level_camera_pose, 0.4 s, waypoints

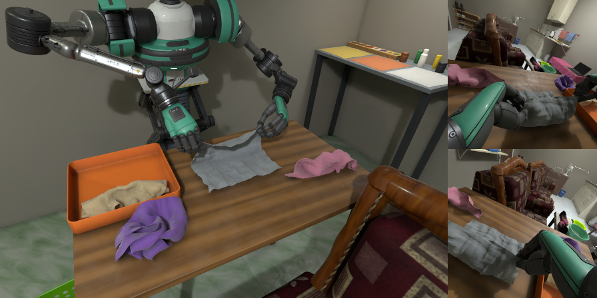R -74 439 657, 26 95 15, 46 2 -89, 0, tips 14 40 125, 22 51 126, 3 50 126, -12 47 122, -27 49 109. L 121 450 773, -74 57 -35, -45 -4 89, 0, tips 16 -43 122, 21 -56 124, 4 -58 124, -12 -55 122, -28 -56 109. Base. Camera 541, 0 56 83, 100 -1 0
R482610414526595515546502411000t500500500i500500500m500500500r500500500l500500500 L530612443426557465455496589000t500500500i500500500m500500500r500500500l500500500 B500500500

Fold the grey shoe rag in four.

R486614407521595525545513412000t502517495i499491496m501495498l500501500 L535616437424557470455486588000t500497499i500503499l500499500
